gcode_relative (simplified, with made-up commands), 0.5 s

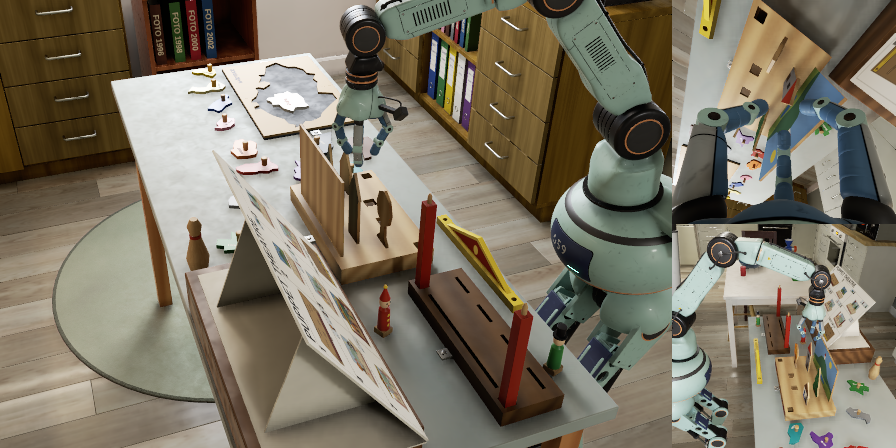R 526 -110 1102, -2 -2 -100, 100 4 -2, 42, tips 0 -29 146, 25 15 147, -25 14 146. Base. Camera 1044 1132 1878, -29 -76 -58, -94 35 1

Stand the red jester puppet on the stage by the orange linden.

G91 G1 X23.2 Y119.8 Z-6.7 A0.1 B-0.6 C1.2 S41.9
